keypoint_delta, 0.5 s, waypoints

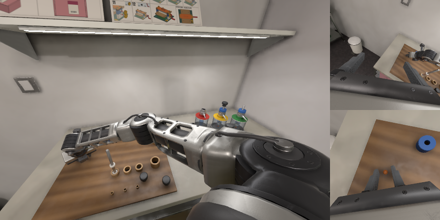R -413 481 379, -36 85 38, 72 0 69, 34. L -470 199 2, -49 54 68, 81 -1 59, 110. Base. Head -48 29. Camera 1368, 0 48 88, 100 0 0

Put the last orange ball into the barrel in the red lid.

R500500500525500523476500477 L500500500 B500500500
